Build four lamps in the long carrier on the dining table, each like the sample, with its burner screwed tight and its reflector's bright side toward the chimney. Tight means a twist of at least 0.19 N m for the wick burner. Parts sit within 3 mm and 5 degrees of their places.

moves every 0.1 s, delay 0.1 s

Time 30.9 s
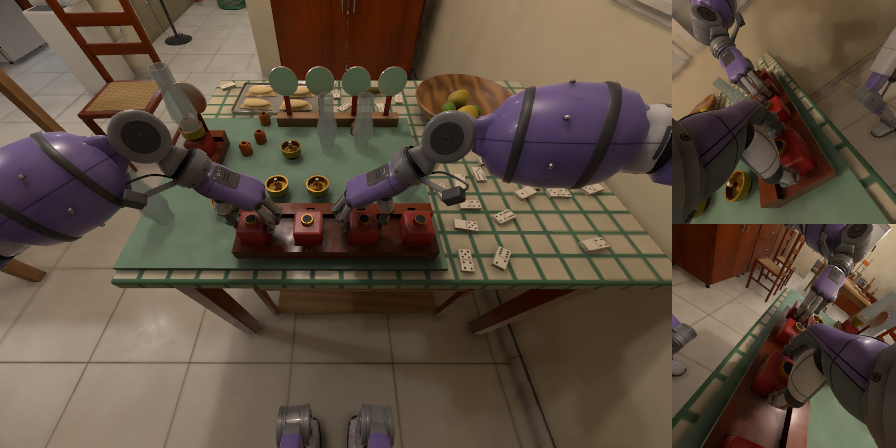C556 R514604322497600498400497500052t515512625i524579626m506580625r490543556e598533288 L460603320502600501400502500052t514489625i524422626m506422626r490457556e392560264 E500556

R500487501t500498500i500502500m500502500 L500489500t500501500i500498500m500498500
R498477503500501500500t500498500i500502500m500502500 L500481500t500502500i500498500m500497500e496490502
R494471508500504500500t500495500i500506500m500505500r500500502 L497475502500497500500t500505500i500494500m500493500r500501502
R484478523500512500500t500490500i500511500m500510500r500499505e486484511 L487479512500488500500t500509500i500489500m500488500r500501505
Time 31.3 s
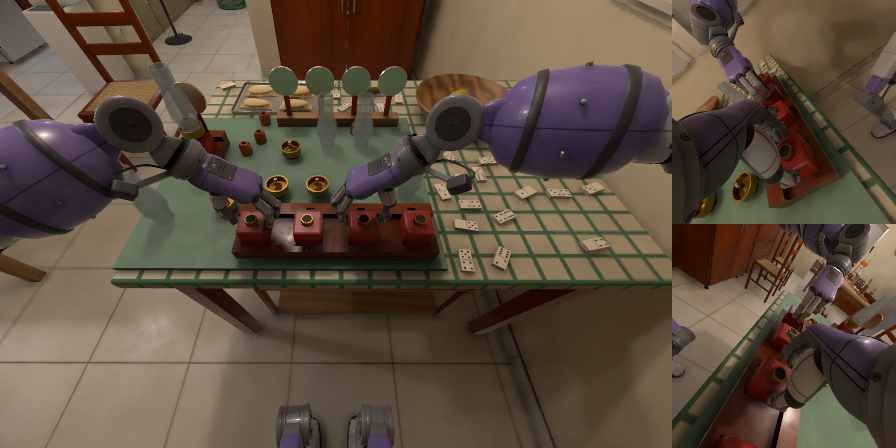C556 R513597323497600498400497502057t515510625i524582626m506582625r490542556e599531288 L460597321502600501400502500057t514491625i524419626m507419626r490457556e391558265 E500556

R473490538500520499500t500486500i499515500m500515500r500499505e471485521 L476490522499479500500t501513500i500485500m500485500r500503507
R466498550500526498500t500488500i499513500m500514500r500499506e460486526 L466500532499470501500t501512500i500486500m500486500r500502507
R464501553500528499500r500499505e455487525 L461505536499465501500t500507499m500492499r500501505
R464504551501527499500 L461506536500464501500r500500503
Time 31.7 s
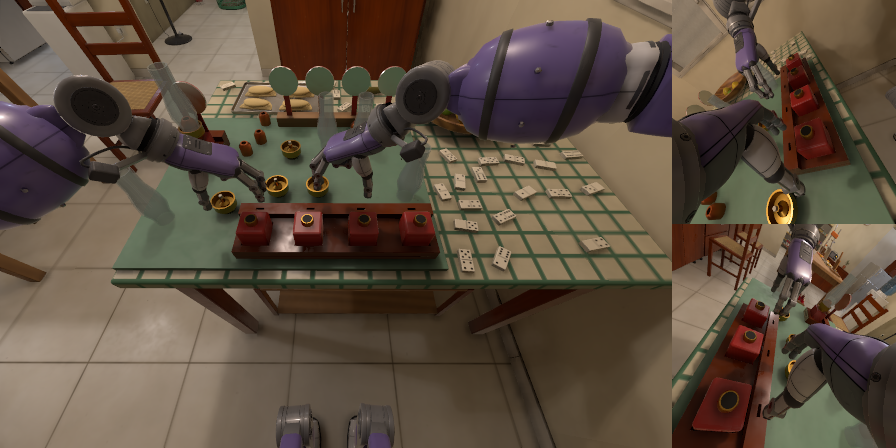C556 R502593339499600498405499531088t515495625i524599626m507598626r490540563e589525295 L449594331501600500406501467089t515506625i524402626m507402626r490460563e388553262 E500556

R467509547502525499500r500500502 L463508534500466501500
R476518535502518499500 L473515525500476501500r500500501
R485524523501512499500r500500501 L484520515500485500500
R493524511 L494520507
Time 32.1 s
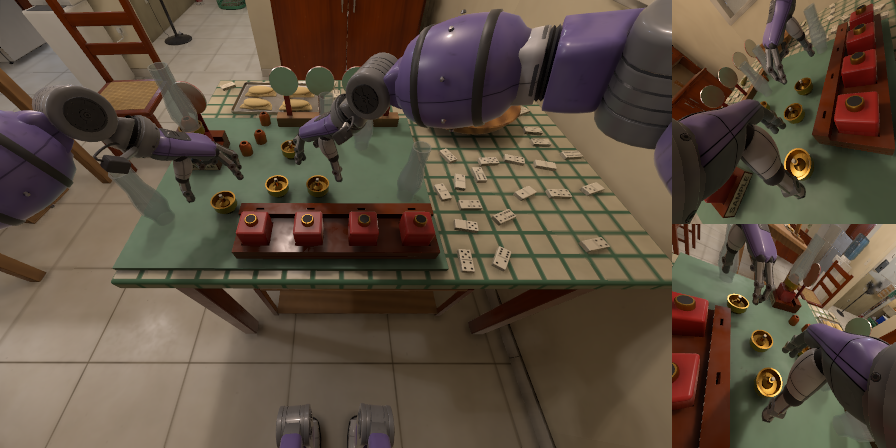C556 R490597356500600499419500558091t515494625i523600626m506600626r490540566e570523303 L435598343500600500427500431091t515507624i524400626m507401625r490460566e387553261 E500556

R498517504501502500500e492507502 L498515502
R500509501e496501501 L500507500501500501500
R500503500e499499500
hold
